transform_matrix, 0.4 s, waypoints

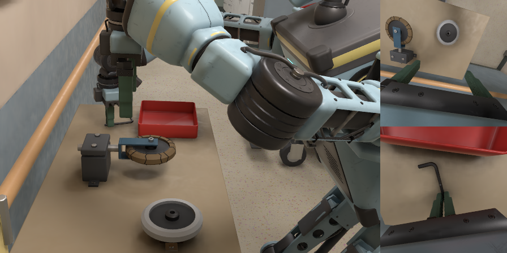R 636 -279 14, 0 0 -100, -32 95 0, 6. L 542 235 304, 0 0 -100, 0 100 0, 110. Base. Camera 494 931 580, -8 -90 -43, -100 6 6
right matrix: -0.947 -0.321 0.003 0.636 -0.321 0.947 -0.004 -0.279 -0.002 -0.004 -1.000 0.014; gripper: 0.006
left matrix: -1.000 -0.001 -0.001 0.542 -0.001 1.000 -0.001 0.235 0.001 -0.001 -1.000 0.304; gripper: 0.110
base: 0.000 0.000 0.000

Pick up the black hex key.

right matrix: -0.947 -0.322 0.004 0.636 -0.322 0.947 -0.004 -0.279 -0.002 -0.005 -1.000 0.076; gripper: 0.000
left matrix: -1.000 -0.001 0.000 0.542 -0.001 1.000 -0.001 0.235 0.000 -0.001 -1.000 0.304
